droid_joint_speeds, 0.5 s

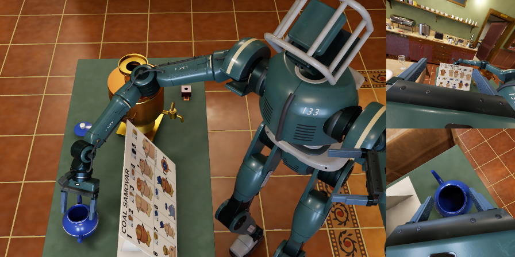R joints 72 50 -90 54 -74 41 -31, 646 -399 97, 51 25 -82, 43 -90 0, 86. L joints 41 43 32 134 -74 86 10, 325 235 557, 57 -82 -7, -82 -57 3, 110. Torso joints 392. Base. Camera 1010 406 1462, -49 -42 -76, -66 75 0

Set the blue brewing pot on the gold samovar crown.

[0.05, 0.00, -0.10, 0.00, 0.07, -0.03, -0.01, 0.58, 0.00, 0.00, 0.00, 0.00, 0.00, 0.00, 0.00, 0.00, 0.000, 0.000, 0.000, 0.000]
